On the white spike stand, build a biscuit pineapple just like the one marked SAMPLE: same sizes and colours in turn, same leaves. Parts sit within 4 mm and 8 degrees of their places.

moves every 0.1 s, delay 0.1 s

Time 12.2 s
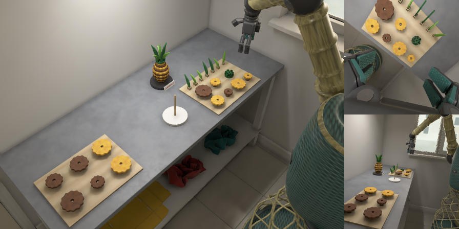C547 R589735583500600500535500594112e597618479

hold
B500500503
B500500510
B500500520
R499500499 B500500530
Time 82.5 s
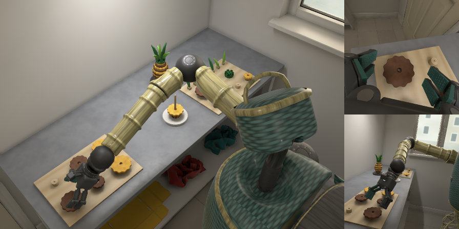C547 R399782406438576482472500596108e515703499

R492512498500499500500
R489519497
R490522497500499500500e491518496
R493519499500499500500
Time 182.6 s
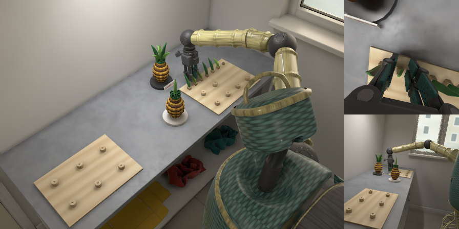C547 R524791591510599490570500572027e612700530

hold
hold
R499499499500500500479
hold
hold
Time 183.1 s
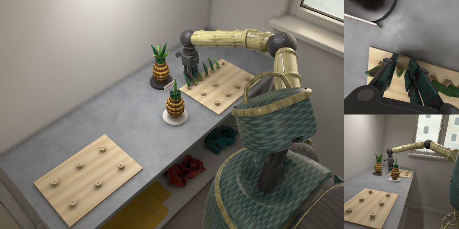C547 R524791591510599490570500572021e613700530

hold
R500496500
R500489500e504499499
R500480499500497500500
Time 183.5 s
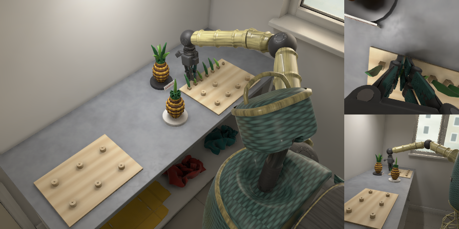C547 R524790591510599490570500572005e612700530

R500472499500491501500
R499464497501485501500
R498456493501479501500e508484495
R496453486501474501500e511484494
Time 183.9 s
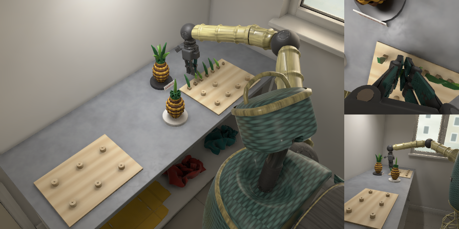C547 R524779591510599492560501580005e615696529

R494455479501472501500e512484493
R491460470501471501500e513485493
R490465463500471501500
R489470458499471502500
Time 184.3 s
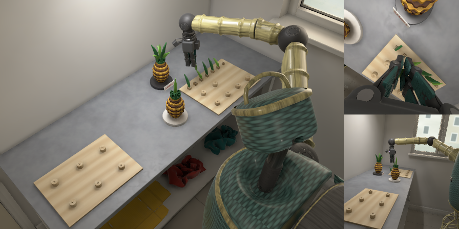C547 R522760582510599498523500597005e620689526

R489473456499471502500
R488474456500471502500e509492495
R487475456499472501500e506494496
R488475456499472501500e504493496
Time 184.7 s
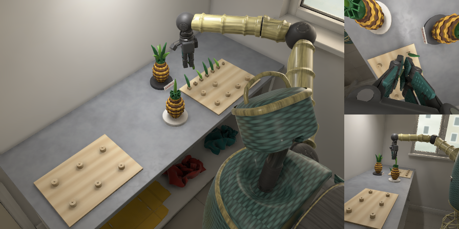C547 R517747563508600502478499598005e626684523

R488475456499472501500e503491496
R488474456498472502500e501491496
R487475456498472501500e498491497
R487475456498472501500e496491497
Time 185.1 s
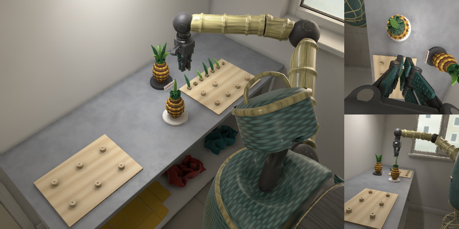C547 R512736545505600504440500580005e627680522

R488475456498472501500e495491497
R488479456498471501500e493493498
R488486458497470501500e492496500
R490500464497470500500e492501502
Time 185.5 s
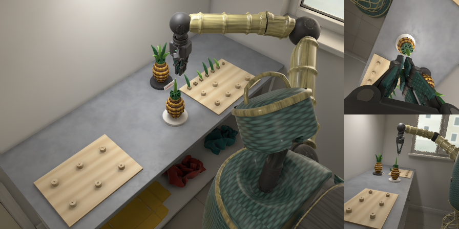C547 R507726525502600504411500547005e625676520

R492518473498471500500e493508505
R494531482498475500500e496515508
R497537491498480501500
R499534497498486501500
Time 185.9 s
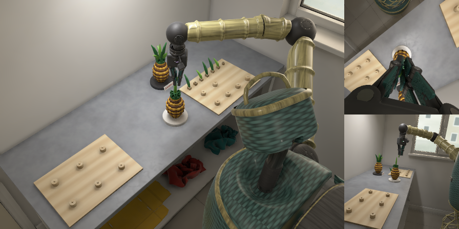C547 R503732513501600502400501506005e622678522

R500524499499492500500
R500513499499496500500
R500505499499498500500
hold
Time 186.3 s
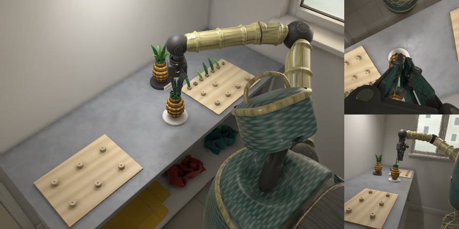C547 R503743513500600500400500490005e622683524

hold
hold
R499505504502500499500
R498511508502501499500
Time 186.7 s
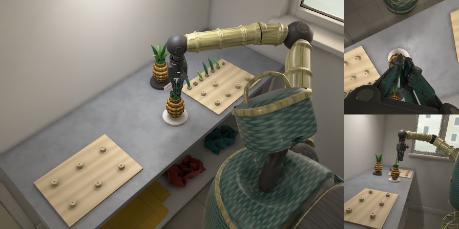C547 R503743513500600500401500490005e622683524

R498514507502501499500
R499513504e497507503
R499510500
R499509499
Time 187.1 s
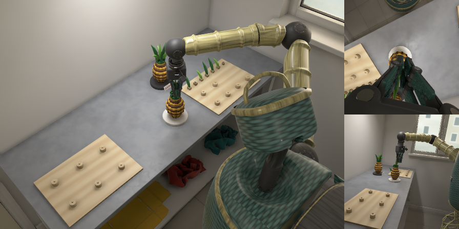C547 R502748515502600502400502491005e621685525

R500509500
R500509500
R500505499
hold
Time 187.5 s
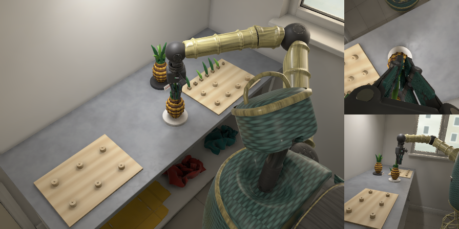C547 R502753516502600502400502491005e620687526

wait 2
R500500500
hold
R500500500500500500512
hold
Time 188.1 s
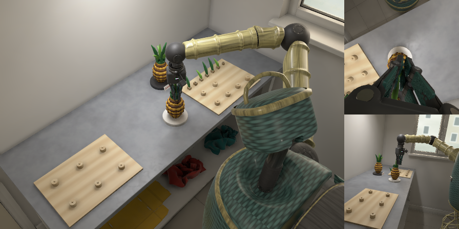C547 R502753515502600502400502491005e620687526

hold
hold
R499499499
R499492499
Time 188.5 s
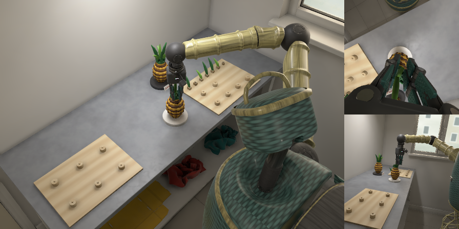C547 R502753516502600502400502491018e621687526

R500483499
R500471499500505500500e501490496
R500461500500511500500e500486494
R501456505501519500500e501481492
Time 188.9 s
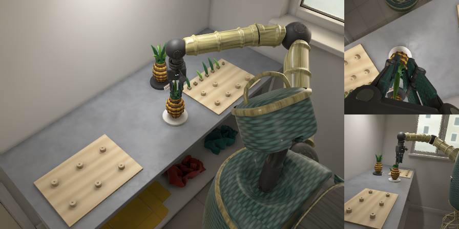C547 R502746515502600502400502494018e621684525

R503458510502526499500e502480491
R506469519501530499500e504486493
R509485528501531499500e507493496
R513501537501531499500e509501499
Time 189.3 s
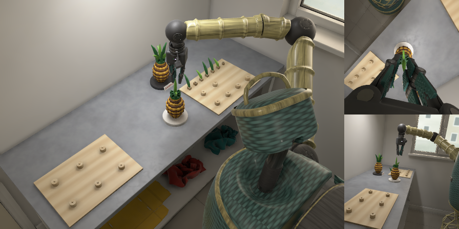C547 R504729520503600503404502529018e622677521

R515511542502530499500e510505500
R516517545502530499500e509508501
R516519545502530499500e507508502
R516520545502530498500e505508503
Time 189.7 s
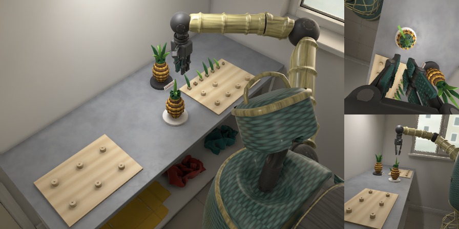C547 R510732538505600503428502569018e626678521

R516520545501530498500e502508503
R516521546501529499500e501509503
R516521546502529499500e499509504
R516520545502530498500e496507504
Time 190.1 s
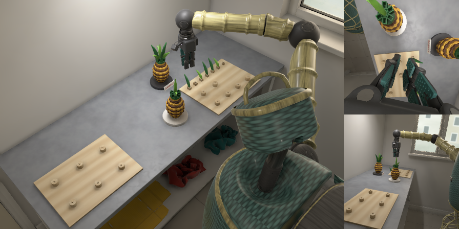C547 R518741558508600501466502594018e628682522

R515520545501530498500e494508504
R515521544501529498500e492509505
R515523543501528498500e491510506
R513527539501527499500
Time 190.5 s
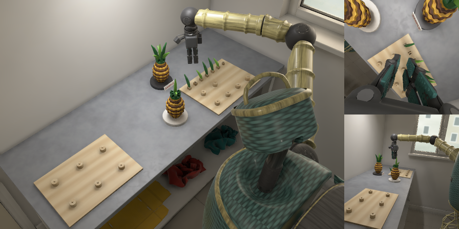C547 R525750578511599497511502599018e625686524

R511532534500526499500
R509536528500524498500
R507538522501521498500e490516506
R506539517501518499500e493518506
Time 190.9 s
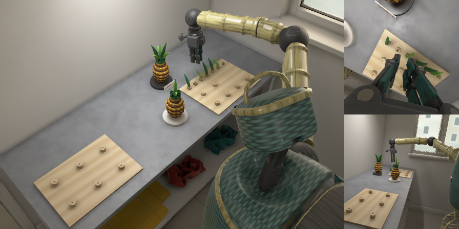C547 R530763593511599492548502588018e620691527

R505537512500515500500e495516505
R503529508500511500500e495512504
R501519504501507500500e497508503
R500509502501504500500e500505501
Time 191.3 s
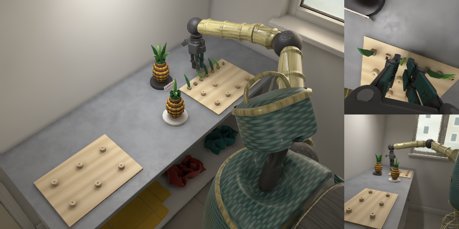C547 R533779599510599490567501574018e617698529

hold
hold
hold
R500504499500499500508
R500510500
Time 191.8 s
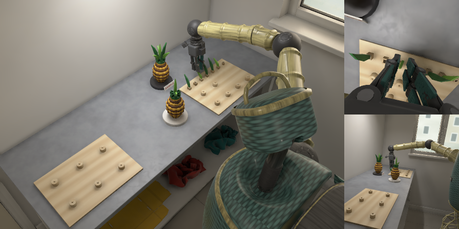C547 R533782600510599490570500571018e617699530

R500515500
R500517500
R500515499
R499510499
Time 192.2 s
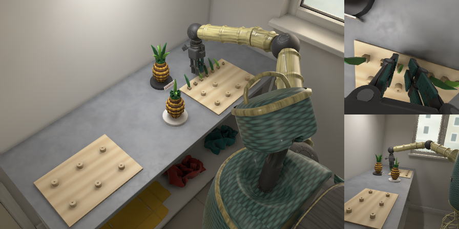C547 R533788600510599490569501572026e616701530

R499505499
hold
hold
hold
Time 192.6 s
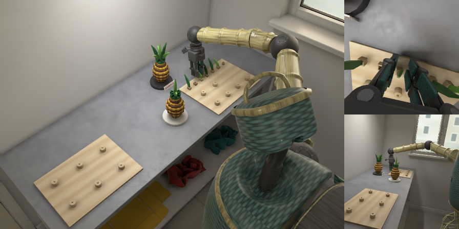C547 R533791600510599490569501572026e615702531

R500499499500500500481
hold
hold
hold
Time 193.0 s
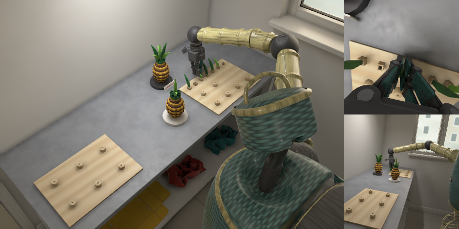C547 R533791600509599490569501572006e615702531

R499495500500500500497
R499489500
R499481498500503500500e504494498
R499474495501510500500e507491497
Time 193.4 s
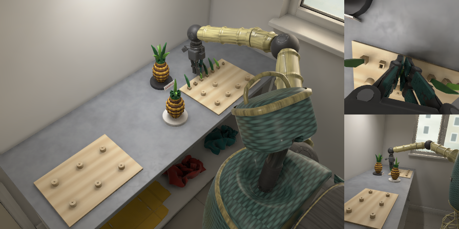C547 R533788600509599490570501572005e615701530

R496471487501518500500e512486494
R492471474501524501500e517484493
R488471464502528501500e520482492
R488473459502530501500e520482491
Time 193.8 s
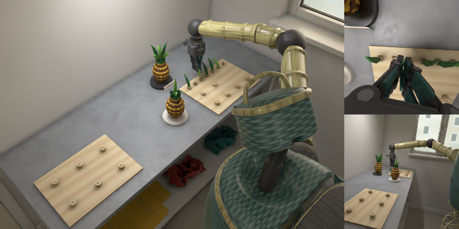C547 R530776592505599490588500548004e621696528

R487474457501531501500e518482491
R487475456501531500500e517482490
R486475456501531500500e512480490
R486475456502531500500e509480490
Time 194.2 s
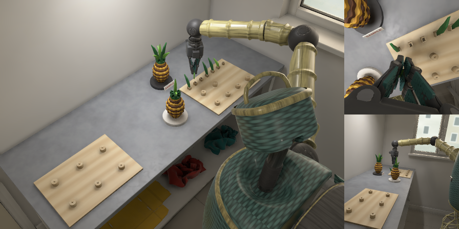C547 R525765574500600493600500504004e629688524

R486474456502531499500e507480490
R487475456501530499500
R487476457501530499500
R487476458501530499500e497475489
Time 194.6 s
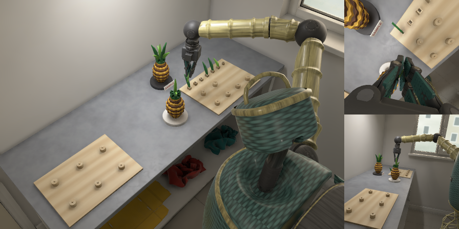C547 R519754555498600497591501459004e632678520

R487476459501529499500e494477490
R488479463501526498500e493477490
R491485471500521498500
R494492481500515499500
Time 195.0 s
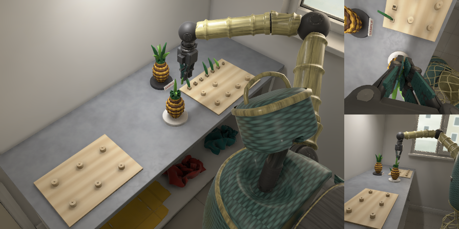C547 R514745539499600501567501426004e630668515

R497496490500509500500
R499499496
hold
hold
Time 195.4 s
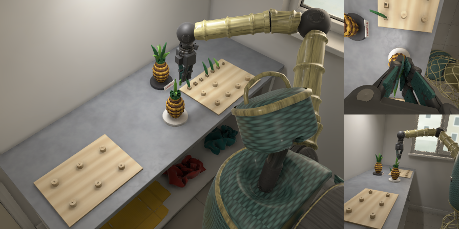C547 R513744535500600501558501419004e629663513

hold
R496505497499500500500
R494510494499500501500
R495513495
R497513497
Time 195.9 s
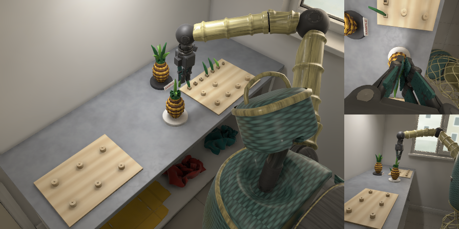C547 R511746534499600500558500419004e628664513

R499511498e499506504
R499509499
R500509500
R500509500
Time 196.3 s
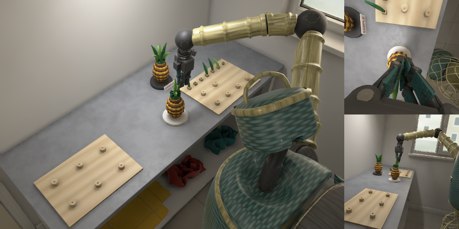C547 R511751533499600500558500419004e627666515

hold
R500501499
hold
hold
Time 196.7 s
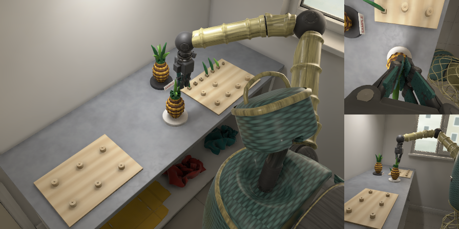C547 R511753533499600500558500419004e626666515

R499500500500501500512
hold
R500500500500500500500
hold
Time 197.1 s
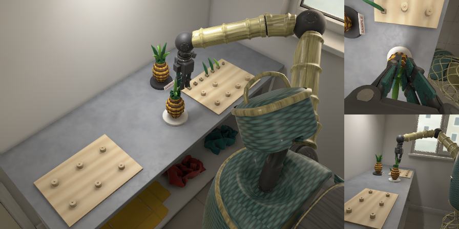C547 R511753533499600500558500418018e626666515

R500498499
R499491499
R500483500500499500500
R502472503500494501500e507498497
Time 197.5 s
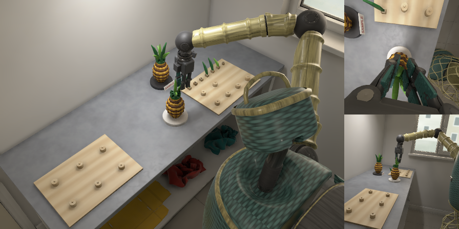C547 R511752533499600500558500418018e626665515

R505467509500489501500e511502498
R512481525499483501500e513510502
R519502539499479501500e515520507
R522514545499478501500e514525509
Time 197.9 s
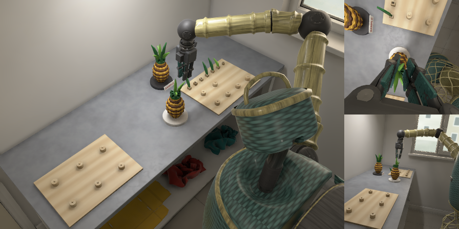C547 R513741538497600499570501429018e631667514

R524515546499478501500e512524509
R523514545499478500500e509521508
R522514544499478500500e506520507
R522515544499479501500e504519507
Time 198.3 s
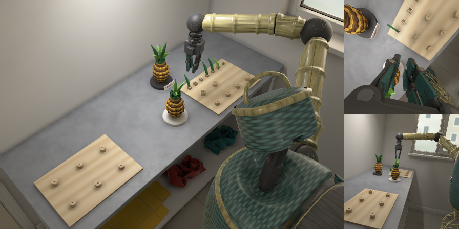C547 R524747558497600495590500456018e636677518

R523515545500479501500e502518507
R523514545500479500500e498515507
R522514544500479500500e495514507
R521514544500479500500e492513507
